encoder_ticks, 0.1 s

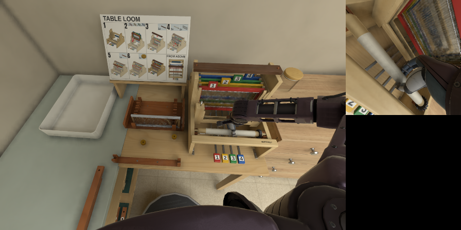R joints 78 66 -119 108 47 -60 68, 384 -335 885, -41 -17 -90, 90 -21 -37, 21, tips 13 22 104, 20 55 105, 6 56 106, -9 35 47, -18 35 43. Torso joints 777. Base. Head -10 56. Camera 121 -16 1487, 55 -9 -83, -17 -99 0
2936,2801,695,3278,2583,1363,2822,21,13,22,104,20,55,105,6,56,106,-9,35,47,-18,35,43,777,0,0,2048,1936,2684

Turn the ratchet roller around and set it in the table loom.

2922,2793,694,3265,2573,1375,2831,6,15,43,98,19,45,102,5,45,101,-9,35,47,-18,35,43,777,0,0,2048,1936,2683
